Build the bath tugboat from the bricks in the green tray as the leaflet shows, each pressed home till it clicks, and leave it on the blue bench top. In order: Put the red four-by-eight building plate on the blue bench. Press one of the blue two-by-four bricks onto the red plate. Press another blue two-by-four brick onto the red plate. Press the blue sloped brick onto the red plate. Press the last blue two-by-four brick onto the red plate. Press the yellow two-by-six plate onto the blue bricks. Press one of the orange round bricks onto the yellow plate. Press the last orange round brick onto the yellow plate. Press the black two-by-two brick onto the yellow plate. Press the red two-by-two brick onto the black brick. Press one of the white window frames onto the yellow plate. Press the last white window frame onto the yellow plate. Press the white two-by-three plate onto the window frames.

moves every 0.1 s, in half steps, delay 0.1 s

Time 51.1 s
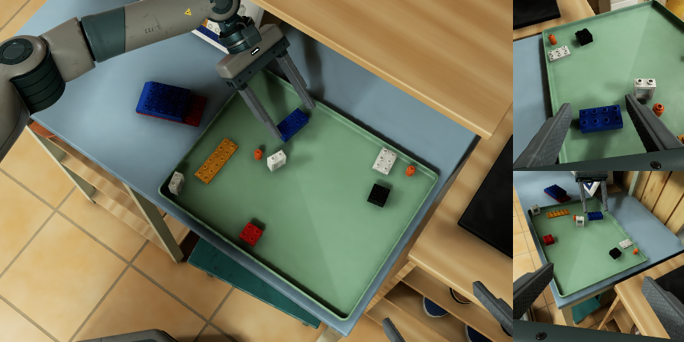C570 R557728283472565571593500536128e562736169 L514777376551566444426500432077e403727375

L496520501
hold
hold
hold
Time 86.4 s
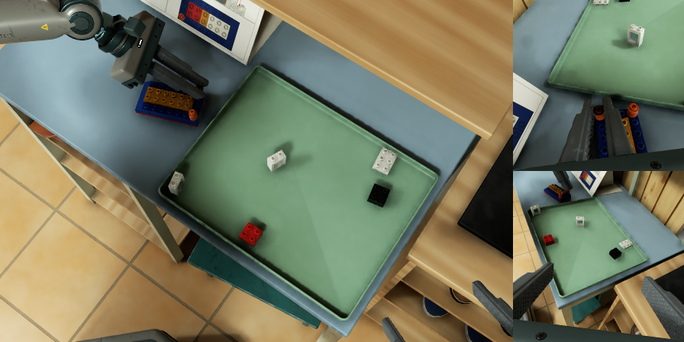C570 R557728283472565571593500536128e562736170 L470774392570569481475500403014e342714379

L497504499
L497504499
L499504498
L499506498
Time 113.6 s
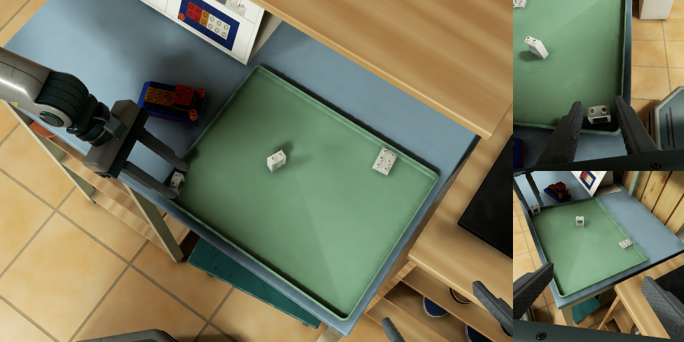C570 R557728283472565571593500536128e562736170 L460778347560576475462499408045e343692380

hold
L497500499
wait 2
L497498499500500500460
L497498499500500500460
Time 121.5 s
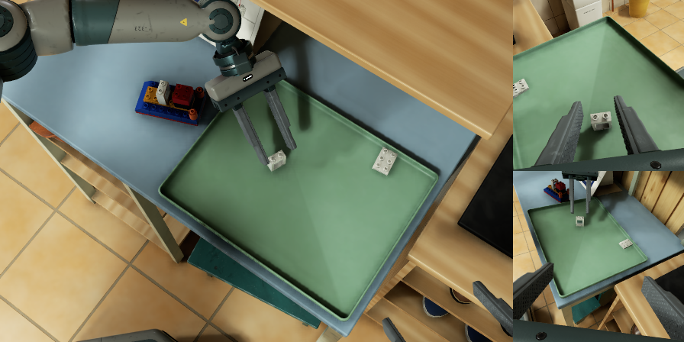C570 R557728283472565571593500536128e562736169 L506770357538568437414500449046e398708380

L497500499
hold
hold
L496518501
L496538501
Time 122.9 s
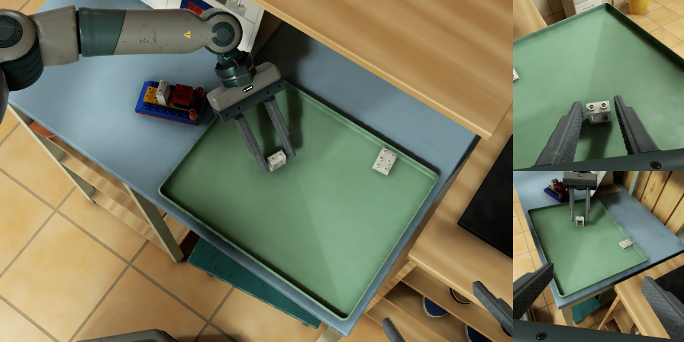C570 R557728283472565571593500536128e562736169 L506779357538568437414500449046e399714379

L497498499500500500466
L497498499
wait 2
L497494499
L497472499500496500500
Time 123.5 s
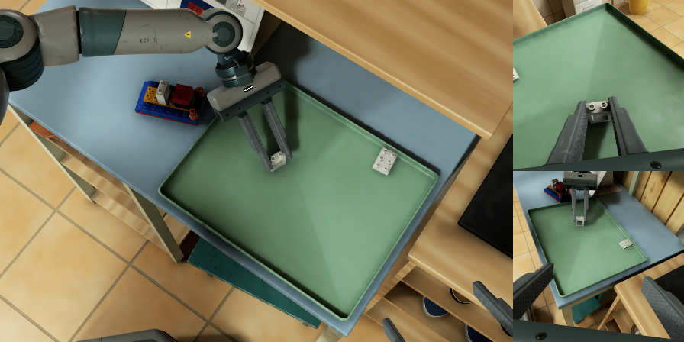C570 R557728283472565571593500536128e562736169 L506779357538568437414500449031e399714379

L498444501500492500500e487464507
L494410506500484500500e464440513
L483390512500476500500e447428517
L454398527500470500500e410434521
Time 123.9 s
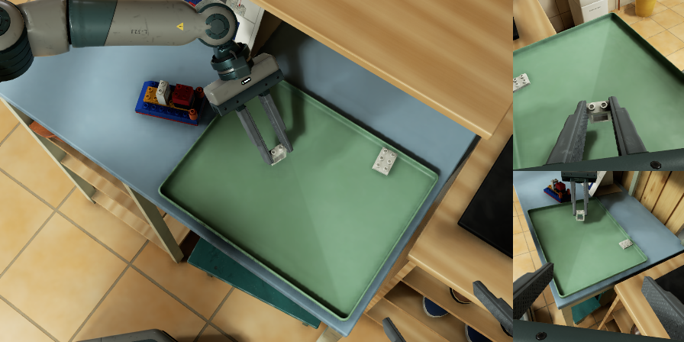C570 R557728283472565571593500536128e562736169 L506770357541568440418500443031e397709380

L424420542499468498500e383442518
L397452556499466498500e363466515
L385474564497466499500e360480507
L379490566498468501500
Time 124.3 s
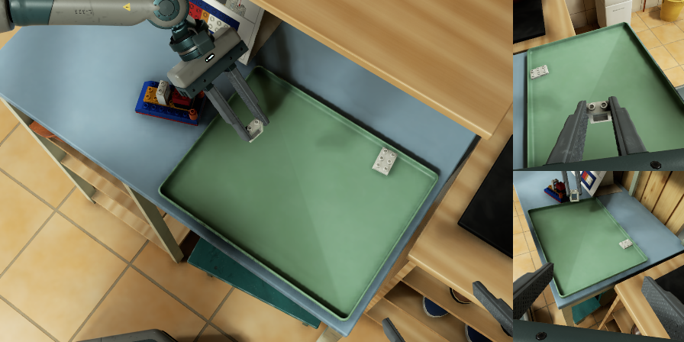C570 R557728283472565571593500536128e562736169 L493757365553568449430501428031e378698383

L379496566498468501500
L379498566500468500500
L379498566500466500500
L377500567500466500500e370494468
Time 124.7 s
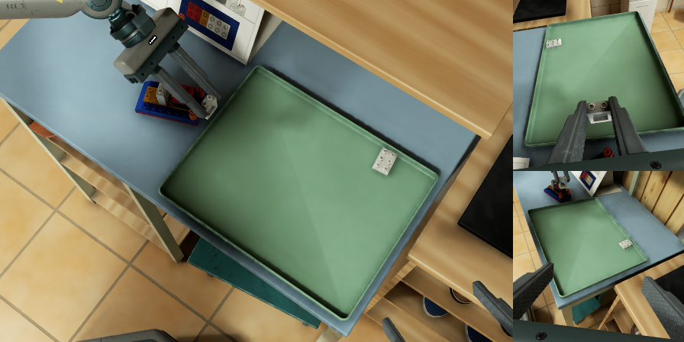C570 R557728283472565571593500536128e562736169 L473757376562568460446500416031e353697382

L379504566500468500500
L387516564500468500500
L399534557500470500500
L426550541500474500500
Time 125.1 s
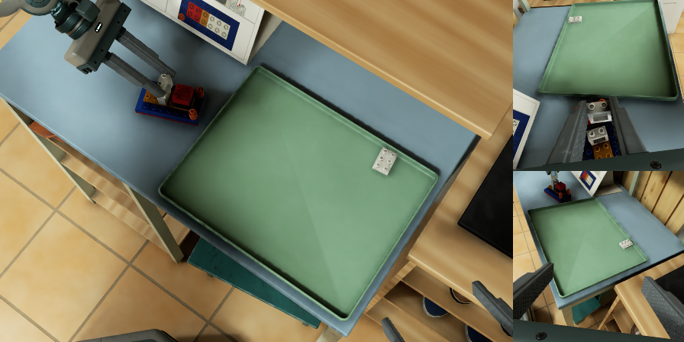C570 R557728283472565571593500536128e562736169 L453758388568568473463500407031e331697376

L451560528501478502500
L475556513501484502500
L489544506
L496526501500494500500
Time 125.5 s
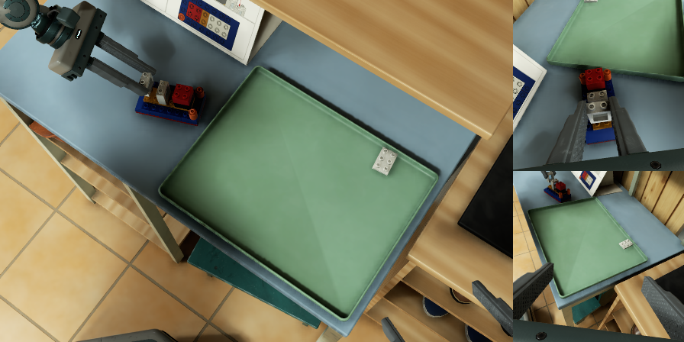C570 R557728283472565571593500536128e562736169 L445768392571568482475500403031e322700372

L497512499500498500500
hold
hold
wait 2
L500498500
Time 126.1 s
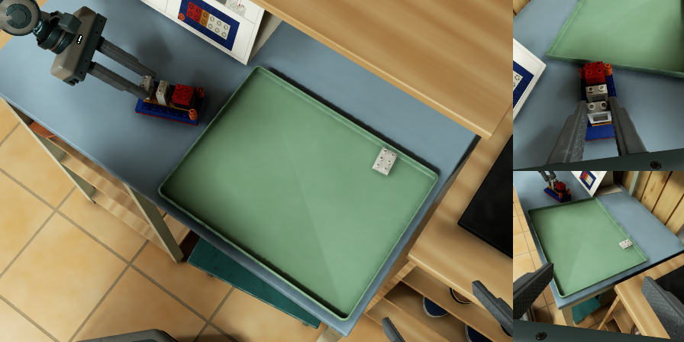C570 R557728283472565571593500536128e562736169 L445770393571568483476500403031e322701372

L502496499
hold
hold
L499498498
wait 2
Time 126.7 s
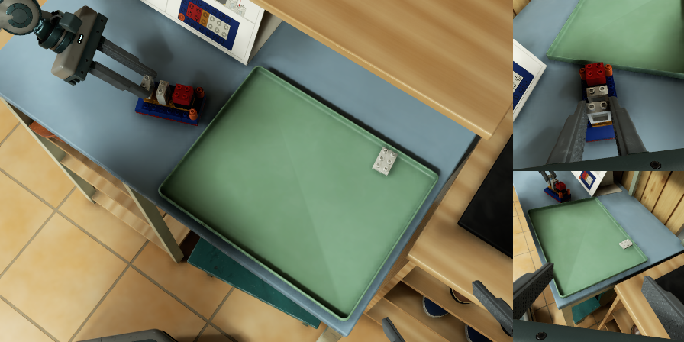C570 R557728283472565571593500536128e562736169 L445770393571568483476500403031e322701372

L497500499
L497502497
L495504498
L497504497
L497506499
L499506498
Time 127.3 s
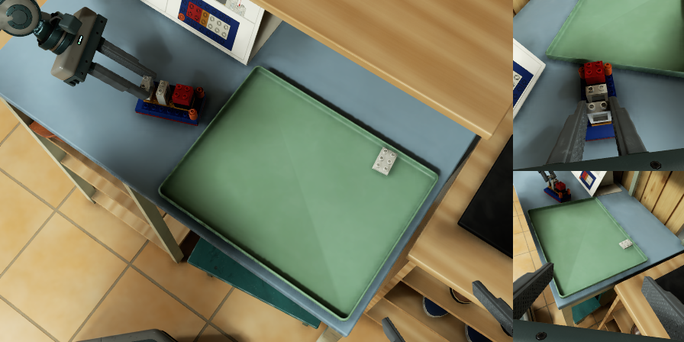C570 R557728283472565571593500536128e562736169 L445771392571568483476500403031e322702372

hold
hold
L497506499e506496504
L499510498
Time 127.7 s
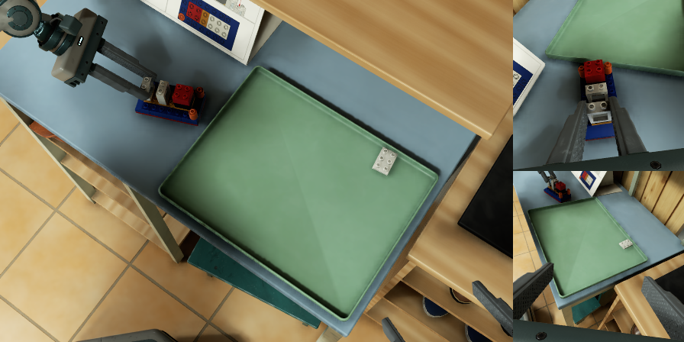C570 R557728283472565571593500536128e562736169 L445772393571568483476500403031e322702372

L499514498
L499516498501500502500
hold
hold
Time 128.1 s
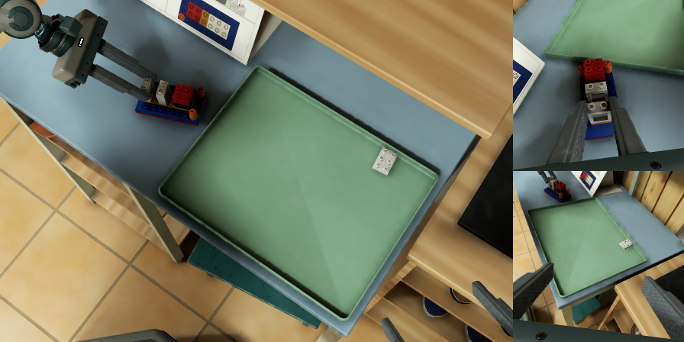C570 R557728283472565571593500536128e562736169 L445772393571568483476500403031e322702372

L497506499
L497502499
L497500499
hold
L497500499500500500500
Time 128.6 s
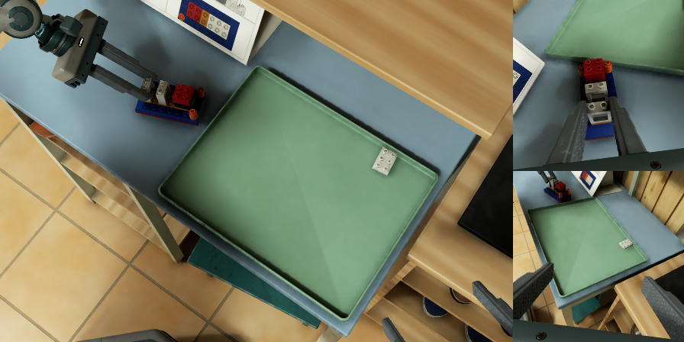C570 R557728283472565571593500536128e562736170 L445772393571568483476500403031e322702372

hold
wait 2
L499500498500500500515
hold
hold
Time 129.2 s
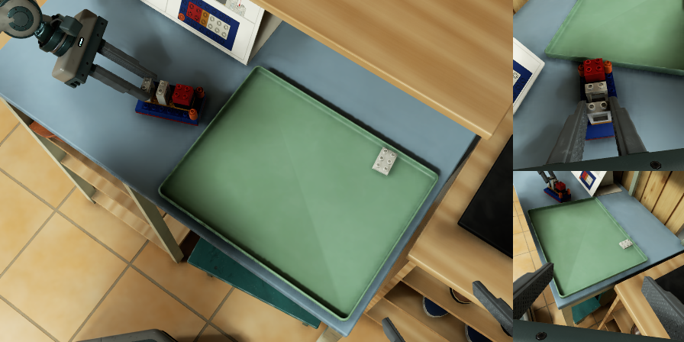C570 R557728283472565571593500536128e562736169 L445772393571568483476500403039e322702372

hold
L499480498
L499450498
L517428494501494502500
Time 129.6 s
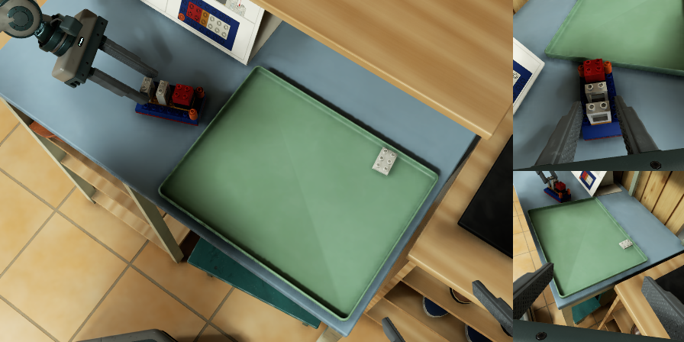C570 R557728283472565571593500536128e562736169 L445771392571568482476500403046e322702372

L548424487501482504500
L577442479501472504500e554436521
L595470475501468504500e578424528
L597490474499468504500
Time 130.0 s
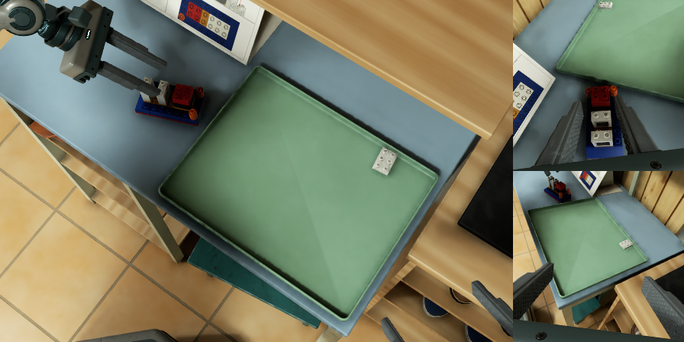C570 R557728283472565571593500536128e562736169 L454760391571569490487500401046e325695373

L594502473499468504500e599440528
L590504472499470503500e599472527
L589508470501470502500e597510527
L600510471499468503500e604538529
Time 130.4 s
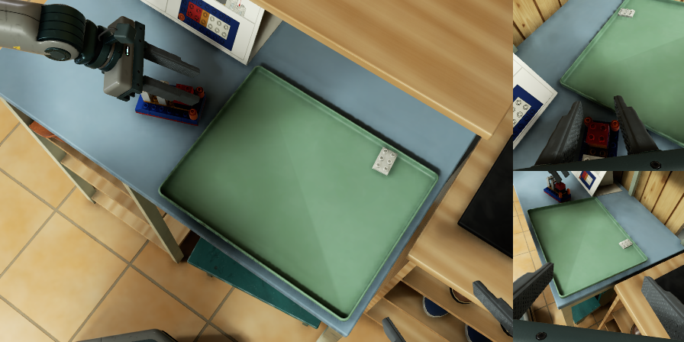C570 R557728283472565571593500536128e562736169 L470761386570571503504500400046e341684378

L614510468499462503500
L624510467499458503500
L628510465501458502500
L628510465501458504500e672526501
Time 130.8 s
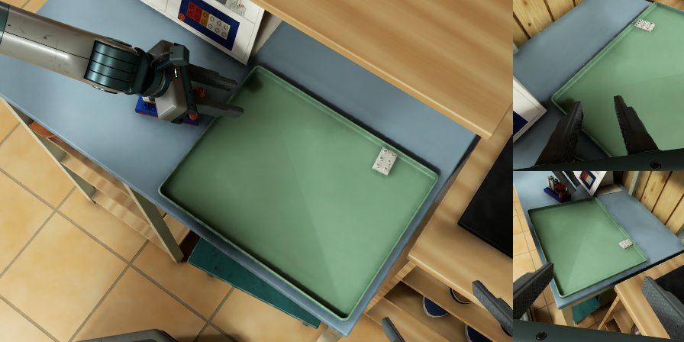C570 R557728283472565571593500536128e562736169 L489763381566574517525500403046e360690383

L627512463499458504500e680518487
L625512464499456504500e686516474
Re499500503 L625512462497456503500e683516460
L623512463499458503500e679520447
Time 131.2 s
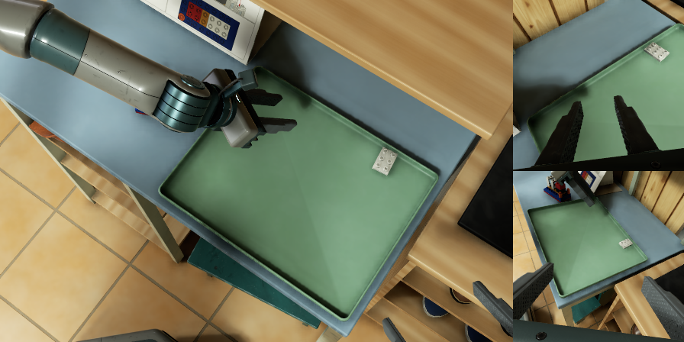C570 R558728283472565571593500536128e562736169 L511766375558576531548500412046e390694381

L622516461497458503500e675522431
Re501504504 L622514461497458503500e672520418
L622514461497458503500
L619512460497460503500
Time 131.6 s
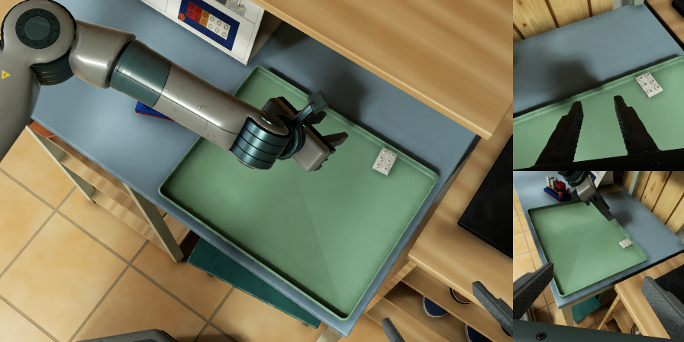C570 R558728283472565571593500536128e563736170 L533769369547577543568500426046e420697371

L614518462497460503500
L599528467497464503500
L579534472499470503500
L551538482498478501500
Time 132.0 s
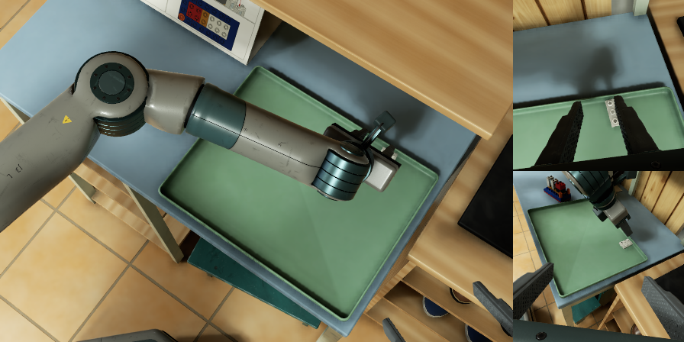C570 R558728283472565571593500536128e562736169 L552772363534580550582500443046e446702353

L526538491500484500500
L508528499
L500514500
hold
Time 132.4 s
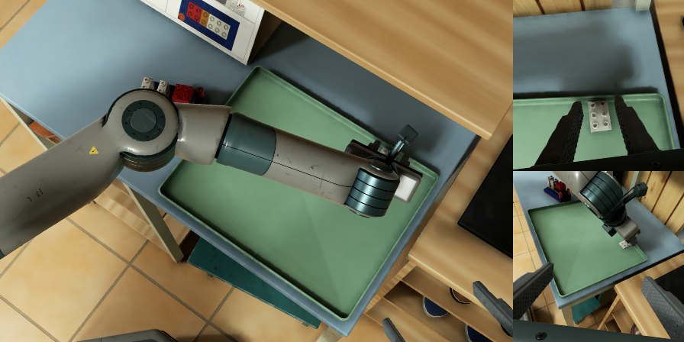C570 R557728283472565571593500536128e562736170 L558779361529580553587500451046e455708342

hold
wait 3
L494498502
hold
hold
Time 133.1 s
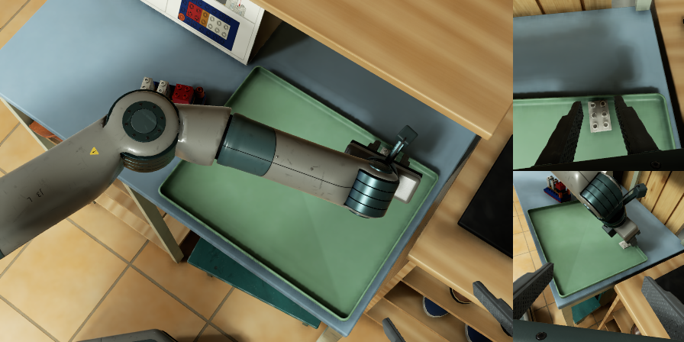C570 R557728283472565571593500536128e562736170 L558779361529580553587500451046e456708341

hold
hold
L497508499
L497520499
L497528499
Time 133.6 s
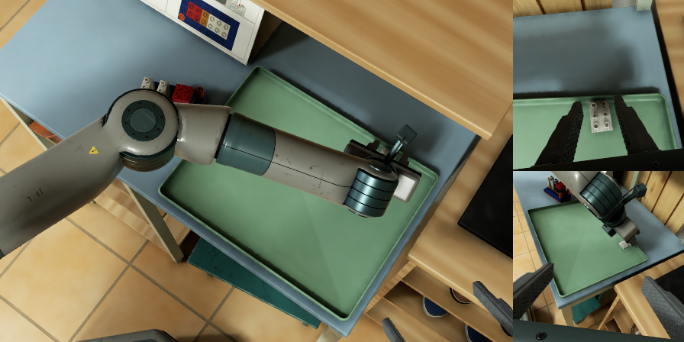C570 R557728283472565571593500536128e562736170 L558779361529580553587500451046e455708342

L498524501500498500500
L498514501
hold
hold
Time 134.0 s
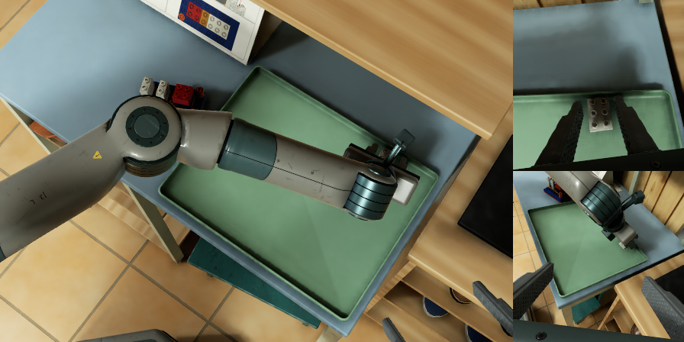C570 R557728283472565571593500536128e562736170 L558784361529580553588501452046e456711340

hold
L496498499499500498460
L497498499499500498460
L497498499500500500469
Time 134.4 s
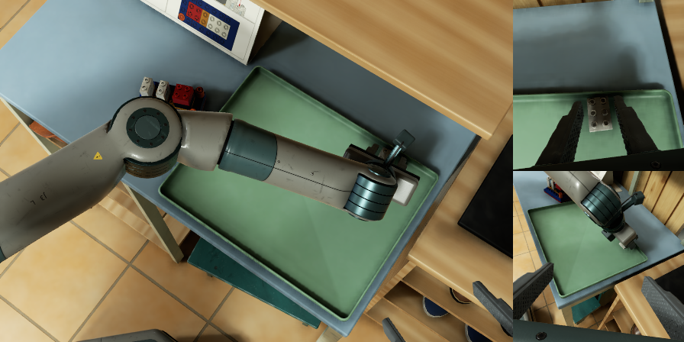C570 R557728283472565571593500536128e562736170 L558784361529580553588500452031e456711340

hold
hold
hold
L496494499
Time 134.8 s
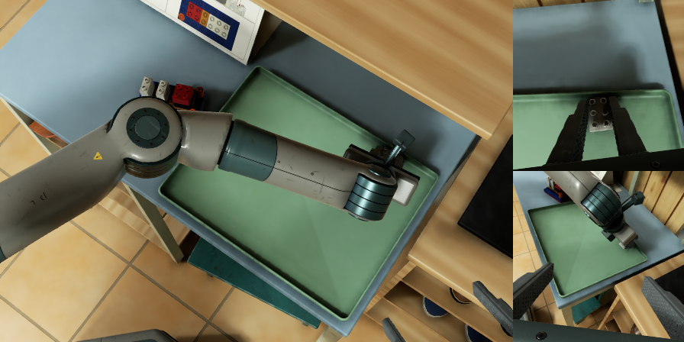C570 R557728283472565571593500536128e562736170 L558784361529580553588500452031e456711340

L494474500499504498500
L486452503499508498500
L458436513500520500500
L425438522500530500500
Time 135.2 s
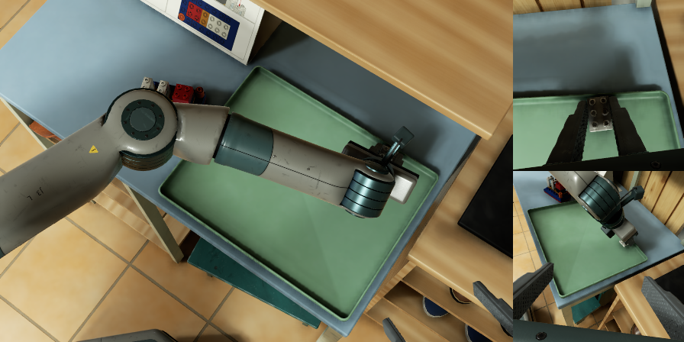C570 R558728283472565571593500536128e562736170 L557779361531580552586500449031e455709342

L397450532500536500500e381450619
L383462535498540501500e363458616
L377472535499540503500e356464604
Re501504502 L374478534499542503500e351474593
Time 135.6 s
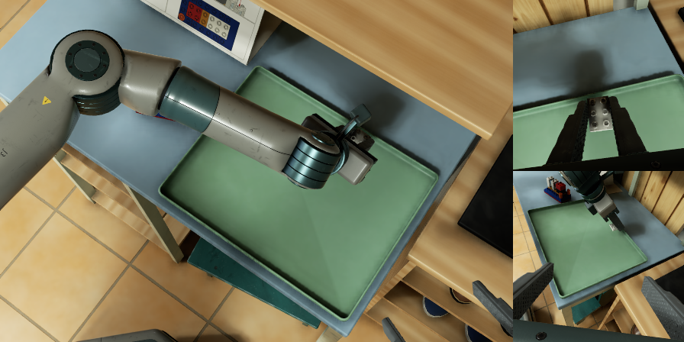C570 R557728283472565571593500536128e562736169 L541771367541579545574500432031e437700361

L374480534499542503500e347480582
L374478534498542501500e343478571
L372480535498542501500e339482559
L372480535498542501500e340480546
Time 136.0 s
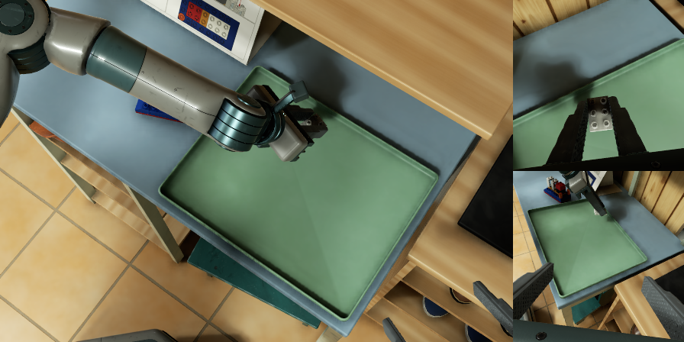C570 R557728283472565571593500536128e562736169 L520768372550580534555500417031e411696376

L372480535498542501500e336478535
L374480534500542500500
L372480533500542500500
L372478533500542500500
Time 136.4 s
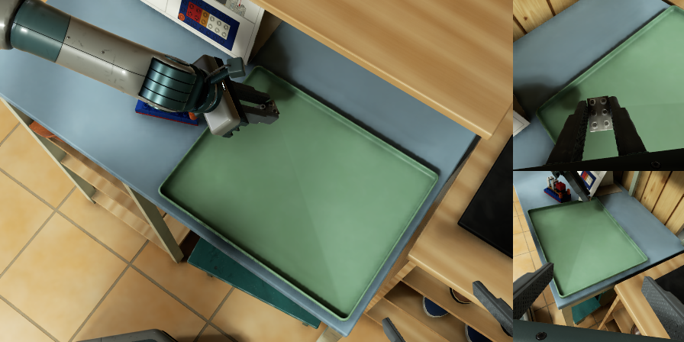C570 R557728283472565571593500536128e562736169 L499765378557580521534501406031e383692382

L372480533498542501500e349486494
L372480535498542501500e359490486
L372480535500540500500e366498480
L372480535500540500500e372512475
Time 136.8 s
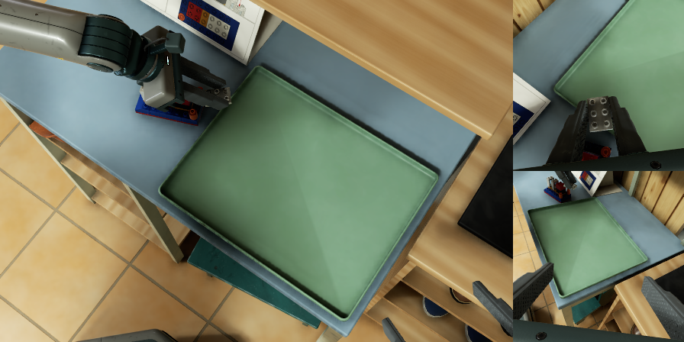C570 R557728283472565571593500536128e562736169 L478761384560580506510500400031e357690382

L376484533500540500500e389522474
L384492531500538500500e403524473
L402506524500534500500
L423520517500528500500
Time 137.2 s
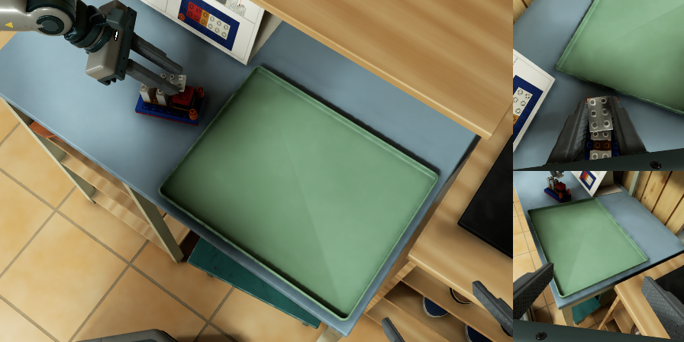C570 R557728283472565571593500536128e562736169 L457759390560580493487501401031e336693378

L453528510500518500500
L474530505500512500500
L490522501
L496510499
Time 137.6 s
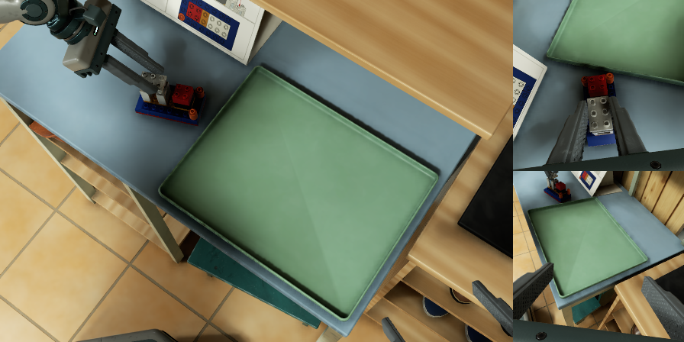C570 R557728283472565571593500536128e562736169 L449764392559579486476500403031e329697375

L497502499501500502500
hold
hold
hold
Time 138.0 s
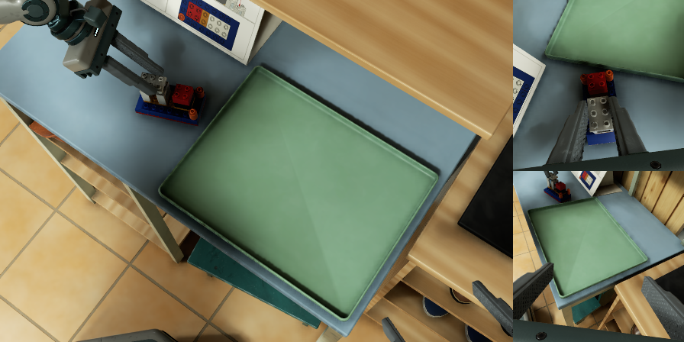C570 R557728283472565571593500536128e562736169 L449765392558580486476500403031e329697375

hold
L499498498
L501498497
hold
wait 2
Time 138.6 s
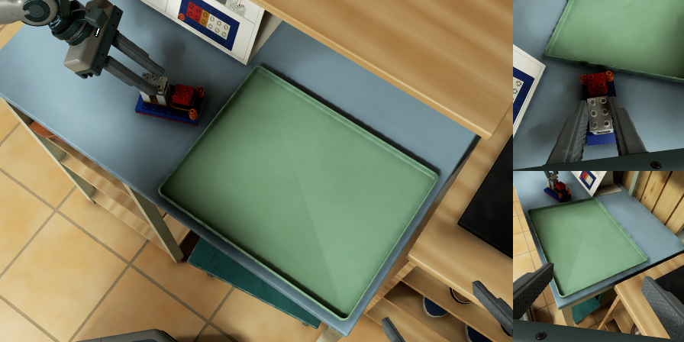C570 R557728283472565571593500536128e562736169 L450765392558580486476500403031e330697375

L499502498
L499504496
hold
L497504499
L497504499
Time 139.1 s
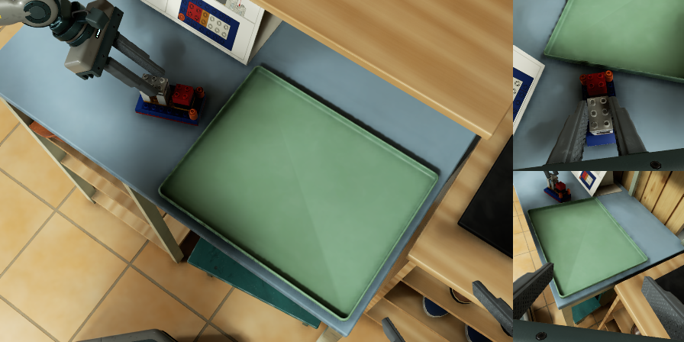C570 R557728283472565571593500536128e562736169 L450766391558580486476500403031e330698376

L497506499
hold
hold
L499506498
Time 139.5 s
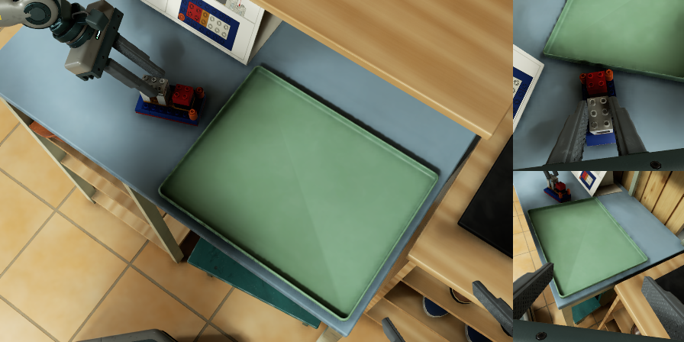C570 R557728283472565571593500536128e562736169 L450766391559580486476501403031e330698376

L499510498
L499514498
L499518498
L497520499
L497520499
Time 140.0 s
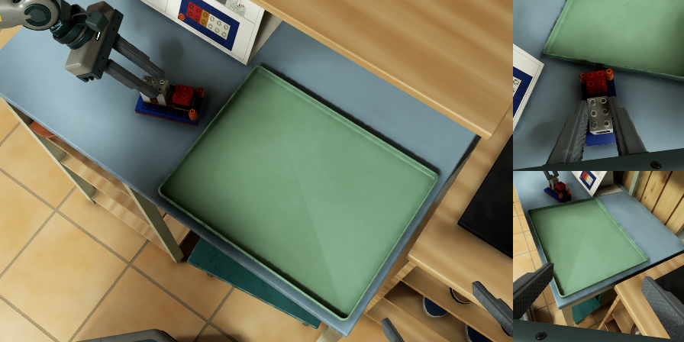C570 R557728283472565571593500536128e562736169 L450767391559580486476501403031e330698376

hold
L497518499
L497512499
L497508499
L497502499
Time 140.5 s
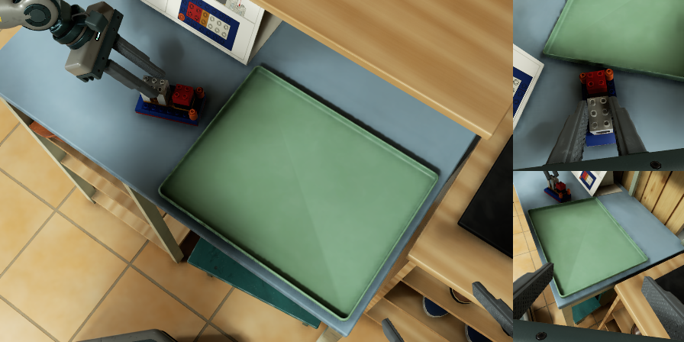C570 R557728283472565571593500536128e562736170 L450767391559579486476501403031e330699375

L497500499
hold
L499498498
L499498498500500500500
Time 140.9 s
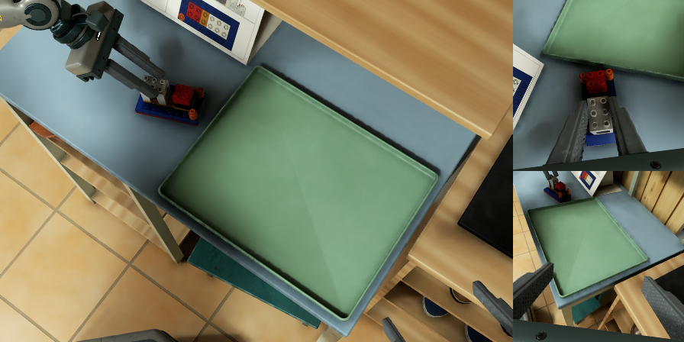C570 R557728283472565571593500536128e562736170 L450767391559580486476500403031e330699375

hold
hold
hold
L497498499500500500539
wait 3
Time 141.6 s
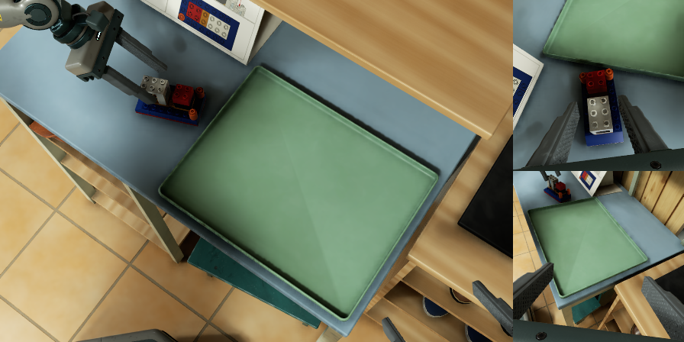C570 R557728283472565571593500536128e562736169 L449767391559580486476500403070e330699375

L499486498
L499464498
L485440501499500496500
L460428508497500492500e462482482
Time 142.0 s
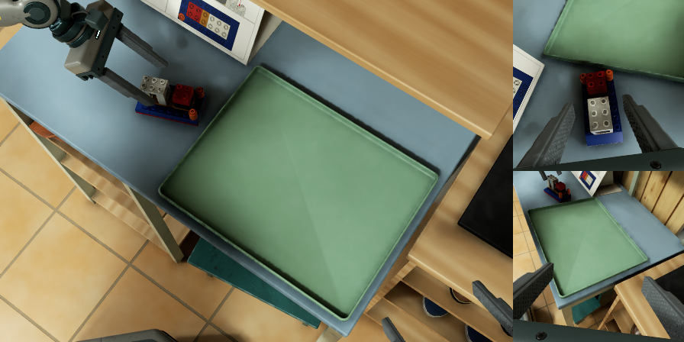C570 R557728283472565571593500536128e562736169 L450765391559580486476500403070e329698375

L433432515496500489500
L412444521495500487500
L406458521497500486500
L410470521498500488500
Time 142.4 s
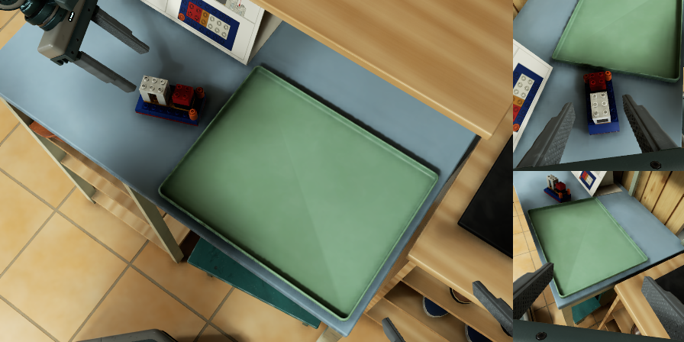C570 R557728283472565571593500536128e562736170 L441754394563576485476500403070e320696371

L423478517497502491500
L437482514497502492500
L455486510498500494500
L472492506499500496500
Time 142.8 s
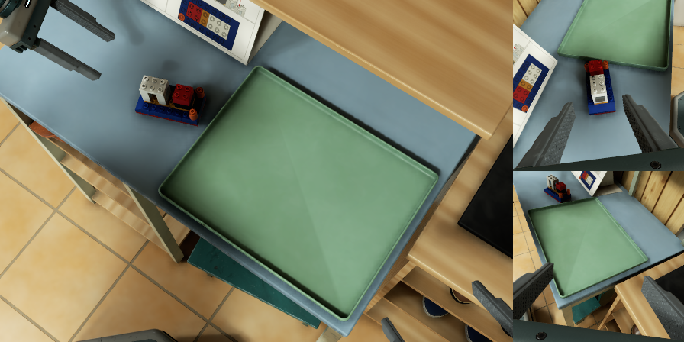C570 R557728283472565571593500536128e562736170 L427750397568572483476500403070e309698364

hold
hold
hold
hold
